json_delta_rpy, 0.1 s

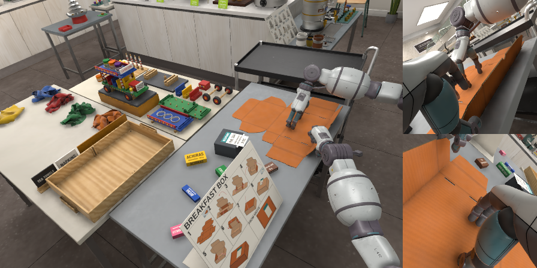R 902 -90 23, 11 2 -99, -8 100 1, 70, tips 19 14 153, 29 105 154, 6 105 154. L 731 56 62, 36 -33 -87, -66 57 -49, 39, tips 22 -17 145, 22 -99 147, 9 -54 93. Base. Camera 383 1021 959, 58 -50 -64, -72 -69 -11

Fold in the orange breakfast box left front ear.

{"right": {"grip": 0.61}, "left": {"position": {"x": 14.9, "y": -1.8, "z": 2.9}, "rotation": {"roll": 0.1, "pitch": 0.1, "yaw": -2.1}}}
